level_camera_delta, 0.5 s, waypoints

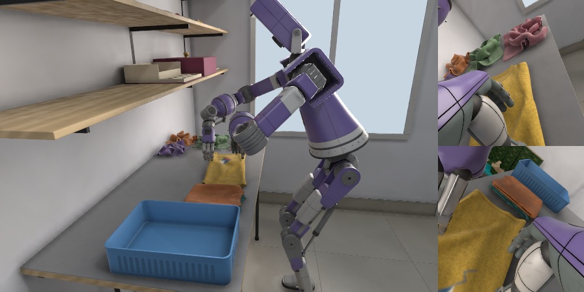R -54 494 1330, 0 100 0, -6 0 -100, 58, tips 15 11 125, 21 84 125, 4 84 125, -12 85 122. L 91 480 1305, 1 100 -2, 20 -2 -98, 59, tips 15 -10 124, 21 -84 125, 4 -84 125, -12 -85 122. Base. Camera 569, -1 32 95, 100 3 0

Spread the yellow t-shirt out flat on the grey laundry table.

R499524499500500500501t500500499i500499500m500500500r500499500 L505538518503528501499t500499500i500500500m500501500r500500500 B500500500
